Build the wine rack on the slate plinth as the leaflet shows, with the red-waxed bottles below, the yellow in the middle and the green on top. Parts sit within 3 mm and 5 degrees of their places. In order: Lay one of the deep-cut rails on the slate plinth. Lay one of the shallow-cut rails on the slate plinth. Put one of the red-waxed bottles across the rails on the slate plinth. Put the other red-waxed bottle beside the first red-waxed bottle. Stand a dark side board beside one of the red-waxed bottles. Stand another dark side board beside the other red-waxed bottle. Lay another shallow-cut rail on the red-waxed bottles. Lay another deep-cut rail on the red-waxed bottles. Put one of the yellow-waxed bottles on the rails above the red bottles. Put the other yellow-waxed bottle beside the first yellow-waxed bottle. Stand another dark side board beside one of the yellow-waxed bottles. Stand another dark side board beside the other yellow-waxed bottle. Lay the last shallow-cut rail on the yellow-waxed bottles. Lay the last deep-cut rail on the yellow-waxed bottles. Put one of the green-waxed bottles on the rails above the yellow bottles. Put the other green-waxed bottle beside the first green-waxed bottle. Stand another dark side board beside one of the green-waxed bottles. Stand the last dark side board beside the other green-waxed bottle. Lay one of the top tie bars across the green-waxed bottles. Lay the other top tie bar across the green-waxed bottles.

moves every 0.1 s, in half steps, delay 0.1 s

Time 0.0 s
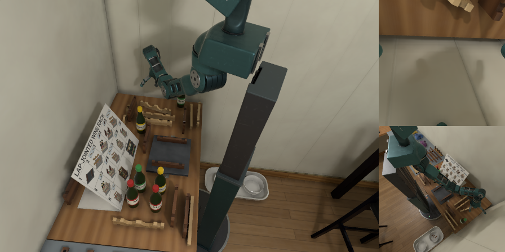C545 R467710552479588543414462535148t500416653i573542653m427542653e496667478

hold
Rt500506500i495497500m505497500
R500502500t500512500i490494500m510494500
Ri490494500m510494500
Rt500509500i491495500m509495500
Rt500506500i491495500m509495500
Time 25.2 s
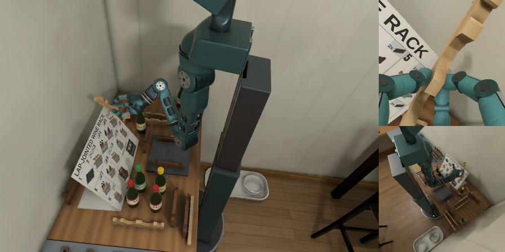C545 R433683446408540504492473596005t500479652i505503650m495503650e519696422

R517490377452466494500
R520490376454464488500
R525488378459462484500
R532488379462460478500
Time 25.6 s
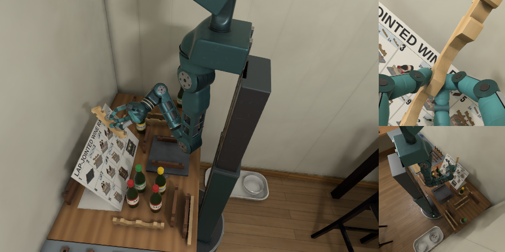C545 R436681423413542473471502596005t500479652i505503650m495503650e522696419

R541490382467458472500
R548494386472456470500
R560498389479456467500
R568504395485456463500
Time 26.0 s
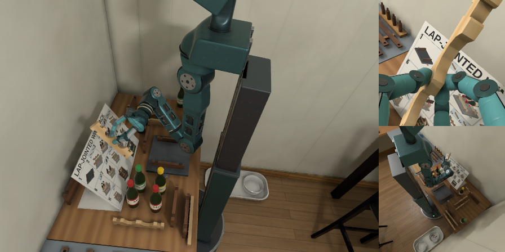C545 R448680395439548437446532578005t500479652i505503650m495503650e522696420

R576510402492456462500
R581518406499456462500
R589524412507456463500
R592530419513456466500
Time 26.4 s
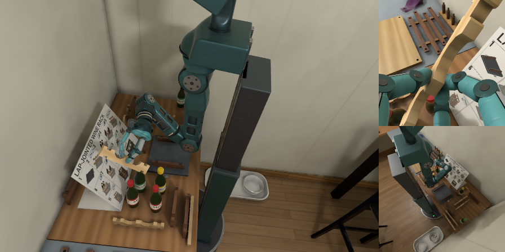C545 R464682377470557424436548561005t500479652i505503650m495503650e523696422

R595538427517456471500
R597546432519456476500
R599554440520456479500
R600560447520456483500
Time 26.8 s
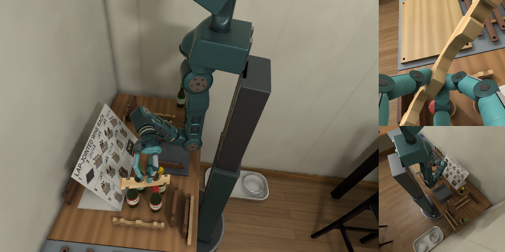C545 R485691362506569428430554546005t500479652i505503650m495503650e523696424

R602562453519458485500
R602564457518460487500
R605566461517462488500
R605568465516466490500
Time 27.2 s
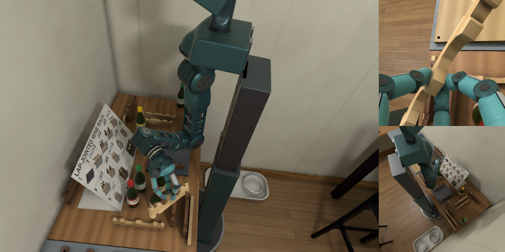C545 R507704353533576444424557531005t500479652i505503650m495503650e523696427

R607568469514468489500
R608570472513468491500
R606568471515470492500
R608568472515472492500
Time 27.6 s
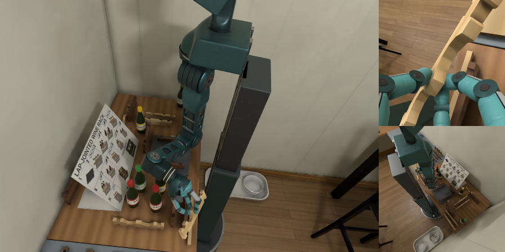C545 R533719346551578464422559518005t500479652i505503650m495503650e520696427

R607570473513474491500
R607570473513474491500
R602566475513476493500
R593560480513478493500
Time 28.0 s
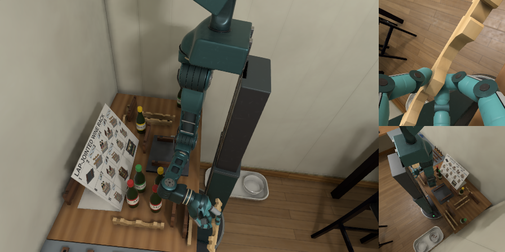C545 R552732342560578480423563511005t500479652i505503650m495503650e517696418

R572548485509484496500
R553534488508488497500
R530520495
hold
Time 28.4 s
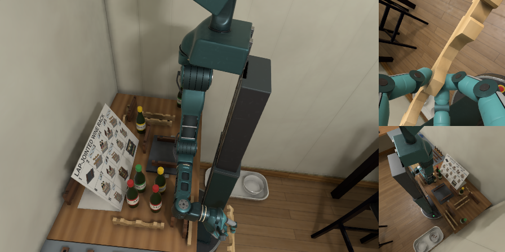C545 R566740339564577492424564507005t500479652i505503650m495503650e518695409

hold
hold
B503500500
B510500500
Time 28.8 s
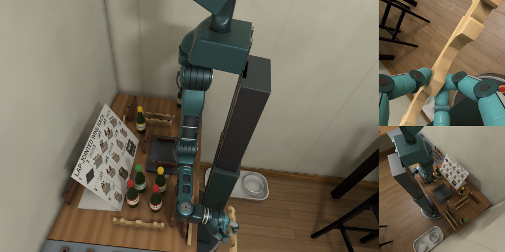C545 R567741339564577492424564507005t500479652i505503650m495503650e517695410

B516500500
B514500500
B507500506
B504500521
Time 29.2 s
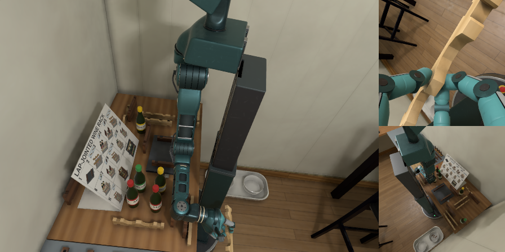C545 R561741341564576492424565506005t500479652i505503650m495503650e512695411

B506500540
R508500497 B509500553
B509501556
B508500550
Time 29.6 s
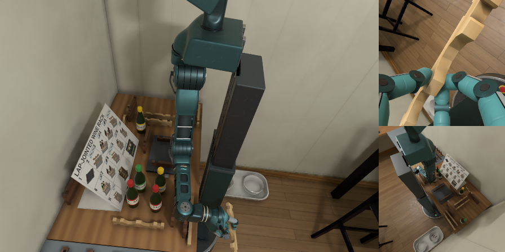C545 R570741345564577501423564496005t500479652i505503650m495503650e511695409

B506500535
B502500515
R503502499 B493500502
B479500498
